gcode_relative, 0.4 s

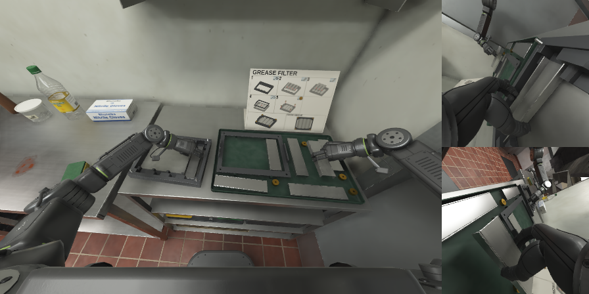R 470 -409 83, 34 1 -94, 8 100 4, 45, tips 13 10 104, 20 67 105, 5 67 105, -8 35 48, -18 35 43. L 530 123 27, 27 -22 -94, 19 97 -17, 54, tips 12 -6 104, 20 -73 105, 5 -72 105, -9 -35 53, -18 -33 48. Base. Head 0 50. Camera 130 -2 573, 64 0 -77, 0 -100 0

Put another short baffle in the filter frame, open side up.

T1 G91 G1 X10.7 Y87.1 Z40.2 A15.5 B-0.3 C-0.2 S29.9
T2 G91 G1 X0.6 Y0.3 Z24.8 A0.0 B0.0 C0.0 S53.6
T2 M100 (index) 0.0 1.1 -0.1
T2 M100 (ring) 0.1 0.6 1.1
T2 M100 (little) 0.3 -0.1 1.7
